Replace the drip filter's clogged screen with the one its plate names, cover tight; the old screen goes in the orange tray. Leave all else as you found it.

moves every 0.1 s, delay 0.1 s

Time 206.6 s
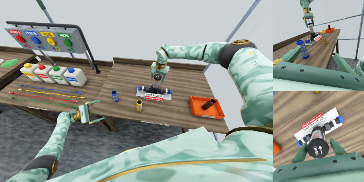C553 R538626370500600500411500546073e585544321 L440643319594507533527543414110e414605242

R501499499500517500500
R499499500500529500500
R499499500500541501500
R499499500500548501496
R499499500500553501500
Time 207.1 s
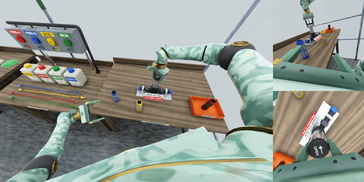C553 R538626370500600500446500584057e585545321 L440643319594507533527543414110e414605242

R499499500500554501500
R499499500500554501500
R499499500500554501500
R499499500500554501500
R499499500500555501500
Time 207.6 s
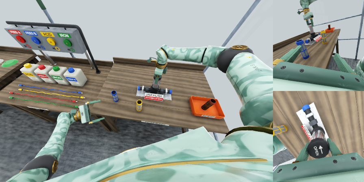C553 R538626369501600500545499589057e586548320 L440643319594507533527543414110e414605242

R499499501500554501500
R499499501500554501500
R499499501500554501500
R499499501500555501500
R500499501501555501500
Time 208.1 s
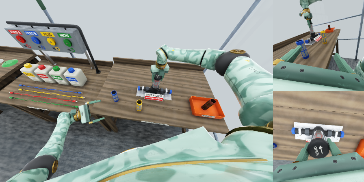C553 R538626369501600500600499506057e586551319 L440643319594507533527543414110e414605242

R500499501501554501500
R500499501500554502500
R500499501501554502500
R500499501501555501500
R500499501501554501500
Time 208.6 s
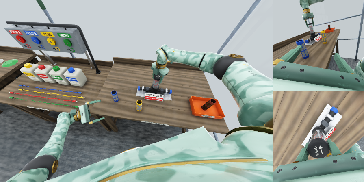C553 R538626369501600500546499411057e586556318 L440643319594507533527543414110e414605242

R500499501501553501500
R500499501501551501500
R501499501501546501500
R501499500501535500500
R501499500501524500500
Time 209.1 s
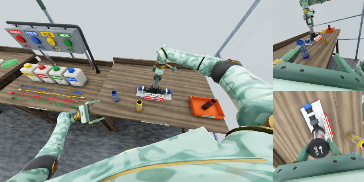C553 R538626369500600500460500408057e586560317 L440643319594507533527543414110e414605242

R501499500501512500500
hold
hold
R501499500500492500516
R501499500501483500500
